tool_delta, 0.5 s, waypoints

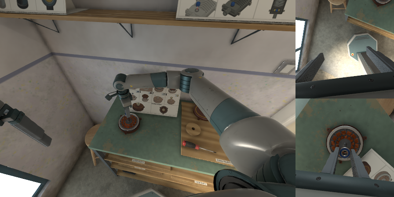R -137 603 466, -1 100 0, -42 0 91, 34. L -358 316 123, 0 100 0, 96 0 29, 128. Base. Camera 1592, 0 70 71, 100 0 0

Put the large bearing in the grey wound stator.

R500501510500500500490 L500500500500500500500 B500500500
